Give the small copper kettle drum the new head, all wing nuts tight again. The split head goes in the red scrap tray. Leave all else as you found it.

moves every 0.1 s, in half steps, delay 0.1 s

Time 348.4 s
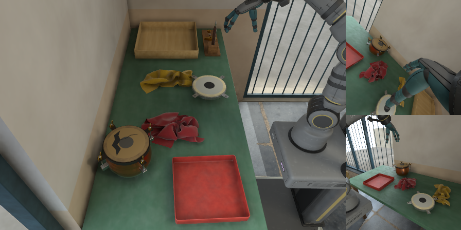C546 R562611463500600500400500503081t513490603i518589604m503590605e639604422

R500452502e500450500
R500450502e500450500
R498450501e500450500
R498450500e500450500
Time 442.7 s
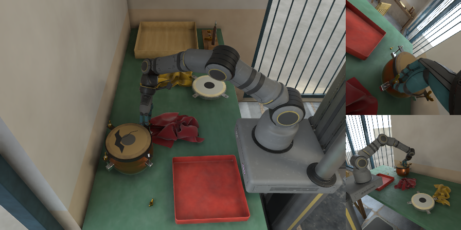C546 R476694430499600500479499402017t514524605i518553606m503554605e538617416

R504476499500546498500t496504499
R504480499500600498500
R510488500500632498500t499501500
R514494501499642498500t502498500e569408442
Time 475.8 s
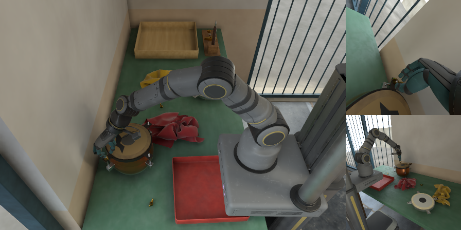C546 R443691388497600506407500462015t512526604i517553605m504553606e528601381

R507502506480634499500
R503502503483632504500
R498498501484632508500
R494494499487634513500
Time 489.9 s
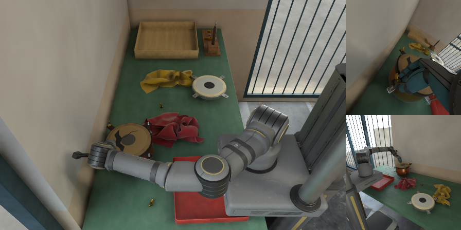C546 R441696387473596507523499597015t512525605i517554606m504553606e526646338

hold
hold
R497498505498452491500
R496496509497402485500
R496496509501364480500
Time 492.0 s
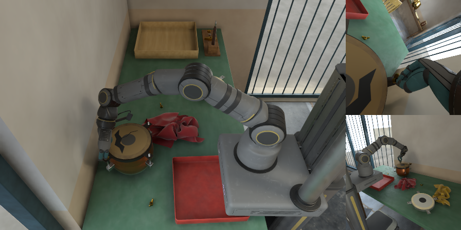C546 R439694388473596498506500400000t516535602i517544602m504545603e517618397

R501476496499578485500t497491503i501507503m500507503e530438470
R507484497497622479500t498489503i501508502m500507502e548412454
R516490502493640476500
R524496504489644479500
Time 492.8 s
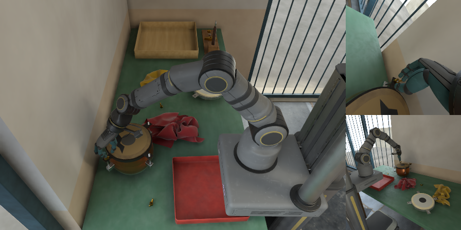C546 R444691388497600507410500456016t513525604i518554605m504553605e530599384

R507504506480630499500e512524353
R503504505483632504500
R495498503485636511500
R488490499488640516500
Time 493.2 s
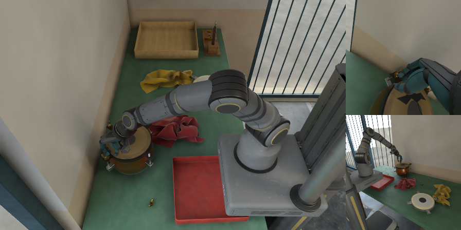C546 R447692389500600493406502535016t513525604i518554605m504553605e533602362

R481488493492642519500
R479494493493642519500
R477500493499644520500
R481510495502626519500
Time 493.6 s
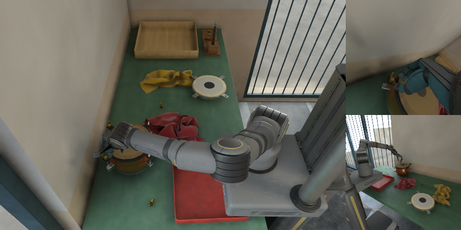C546 R443690388481598493476502597016t513525604i518554605m504553605e531635335

R488528497503582513500
R496536501501518502500
R499526506500446492500e521486482
R496510507500392484500e534438479
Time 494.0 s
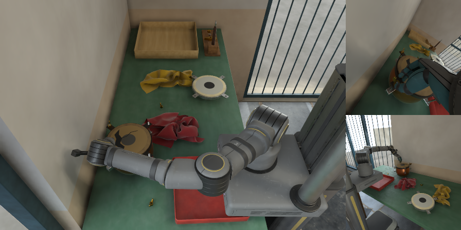C546 R441694388474596505520500598016t513525604i518554605m504553605e526644338

R496500509503364480500e529396501
R496498509509356480500
R496500507512358482500
R497502503516362485500
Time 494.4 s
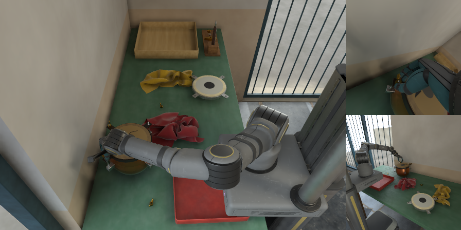C546 R440696388489599491441501581016t513525604i518554605m504553605e529622342

R496500499519366490500i500499500
R495494497520366494500
R495488497520362501500t498501500e492448673
R495486495519358505500i500498500
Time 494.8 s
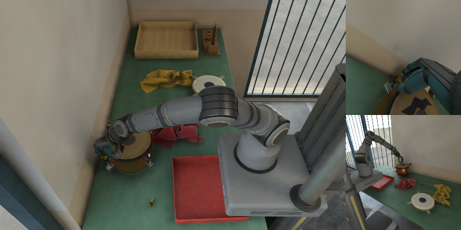C546 R440697389501600498403501523017t514524605i518555605m504553605e527606365

R495490495519356508500
R499494496518354512500i500497500
R500498498515354516500
R504500499510354519500
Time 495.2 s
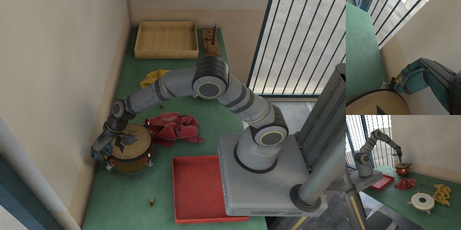C546 R439695388491599510427501432017t513524605i518554606m504553605e524607389

R504500501506356520500t498503499
R505502503502364519500i500500499
R505502505501404513500t497504499i500501500
Rt497504499
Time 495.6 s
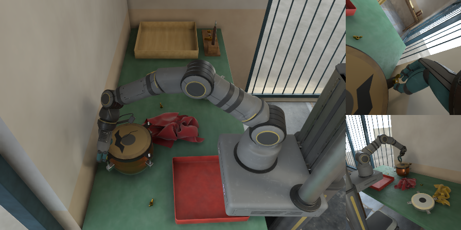C546 R439695387474596499503500400016t514524605i518552605m504553605e517619397

hold
hold
hold
hold
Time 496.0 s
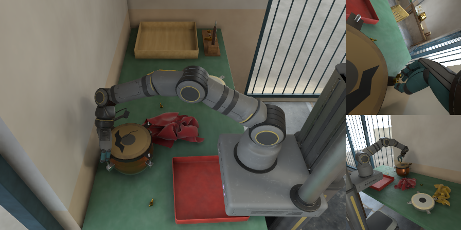C546 R439695388473596496515500401016t513525605i518554606m504553605e516621398

R500490500t497502499
R500480498498506500500
R499472498497548493500e521452480
R499474498497594485500
R507482497495630478500t499502500
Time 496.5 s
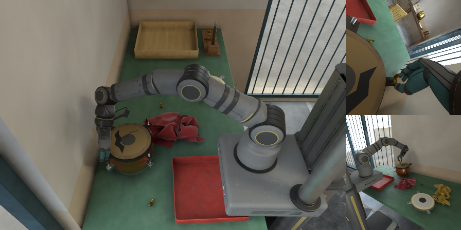C546 R439692387475597499500499400015t511526604i518554606m504553605e519614395

R518490502493642478500t502499501
R526496504488644481500
R526498504485642484500
R522500503480640489500t501499500
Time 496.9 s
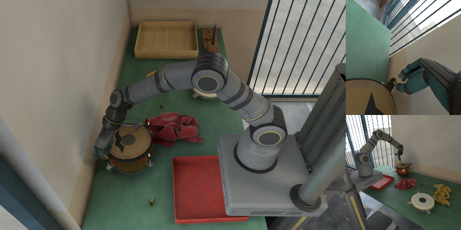C546 R443690388492599508424500435015t512526605i518554606m504553605e529600387

R518502504480638491500
R511504505480634497500
R505504503482632500500e509538330
R499502504482634506500
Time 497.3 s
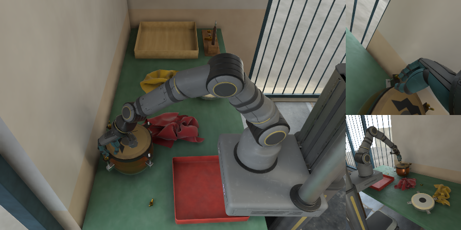C546 R446691388501600497401501513016t512525604i518554606m504553605e533599368

R494494501485638511500
R486488497490642518500
R479490493493642521500
R477496493497644522500
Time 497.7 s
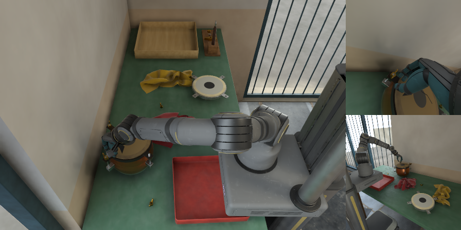C546 R446691389491599489436502576016t512525604i518554606m504553605e534616342

R477502493499642520500
R484516496503610515500
R492534498502560509500
R497534503500486498500e503518495
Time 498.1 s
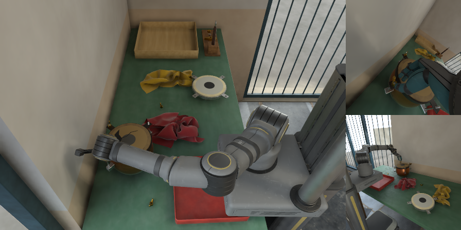C546 R441691387474597503513500599016t512525604i518554606m504553605e527641337

R497520505499422487500
R496504507500376482500
R496500509505360479500
R496500507510358482500
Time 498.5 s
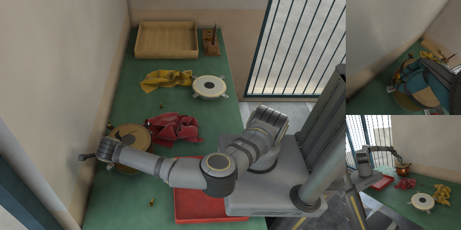C546 R440695388479598496483501599016t512525604i518554606m504553605e529638336

R495502505514360483500
R496502501517362488500i500499499e487358661
R494496499518364492500
R495492497519366496500
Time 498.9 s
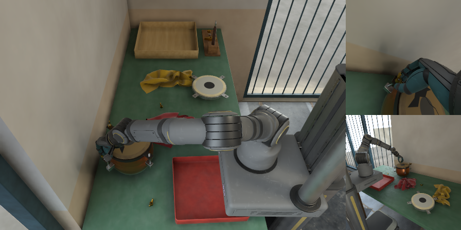C546 R440696388497600492415501552017t513525605i518554606m504553605e528612353

R493488496520362501500
R495490495521358507500i501497500
R497492495520354511500
R501496496517354514500
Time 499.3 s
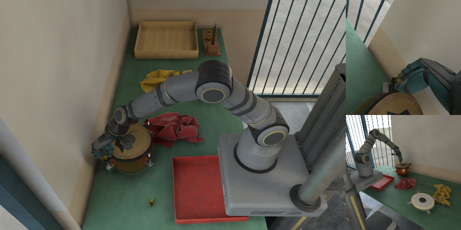C546 R440695388499600505404501472017t513525605i518555605m504553605e527603382

R502500499512354517500e465550560
R506502501508354518500i500498499
R506502501505354522500
R505498503502378519500t498502499i499499499
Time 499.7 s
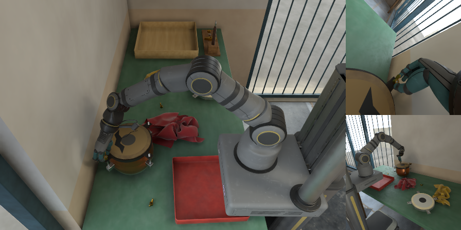C546 R439694387480598506472500404017t514523605i518553605m504553605e519614396

R505488503502424511500
R502480500500490500500t497503499
R500478498501560488500t496503500i500501501
R502482499496610481500
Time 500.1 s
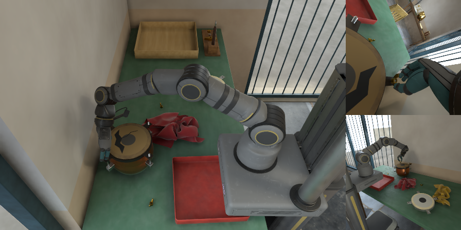C546 R439692387473596497509500400015t513525604i517552605m504553605e518616397

R512488501493636478500t499500500e556412454
R522494501489642479500t501499500
R528498503486644480500
R526500504483642486500
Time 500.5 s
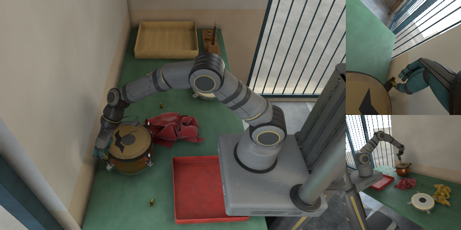C546 R441690387487599508443499418015t511526604i518553606m504553605e526605391

R519500505482640490500
R513502505481636493500
R507504504480632499500
R505504503481628504500
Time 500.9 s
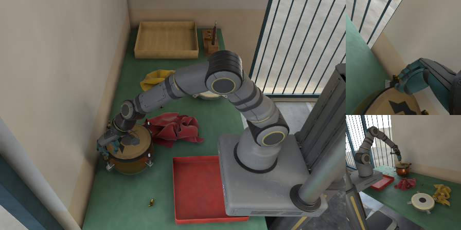C546 R446691388501600500400501501015t512525604i518553606m504553605e533598373

R499500504484632508500e505596296
R492492500487636511500
R481488493490640516500
R478490491493642521500
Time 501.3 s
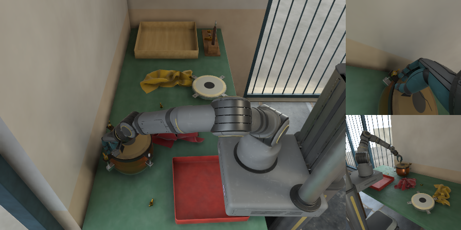C546 R446691389492599489432502574015t512525604i518553606m504553605e534618341

R477498493497644522500
R479506493501636521500
R486522497503596513500
R494536501503550507500
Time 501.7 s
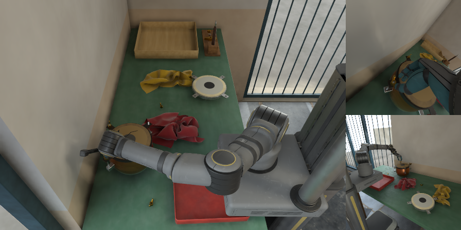C546 R442690387476597499501501600015t512525604i518553606m504553605e529638335

R500532502
hold
hold
hold
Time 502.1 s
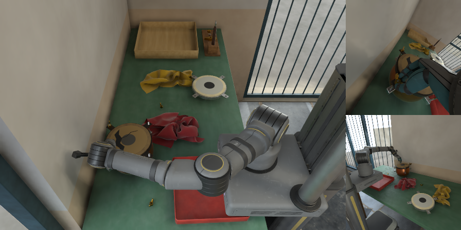C546 R441695387473596506523500597015t512525604i518553606m504553605e526644338

hold
R497498505499454494500e521482482
R496498507499408485500
R496496509503374480500
R496496507507366481500
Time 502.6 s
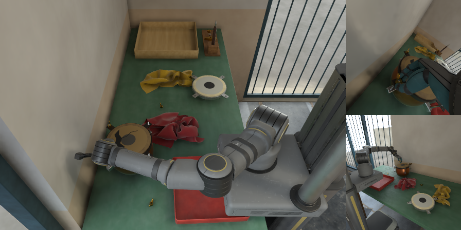C546 R440695388476597499500501600016t512525604i518554606m504553605e528641336

R494500507510366482500
R495502505514366485500e491352617
R495502503517366488500
R496498501518366492500
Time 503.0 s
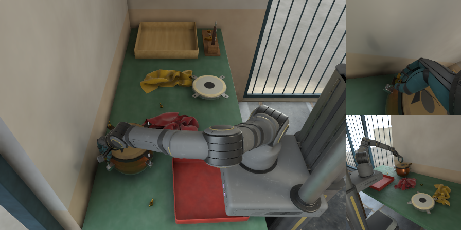C546 R440696388495600492421501561016t513525604i517554606m504553605e528612353

R494492499519364496500i501499499
R493488496520364501500e493466661
R493488494519364507500e491496625
R497492495517372508500t500501500i500498499
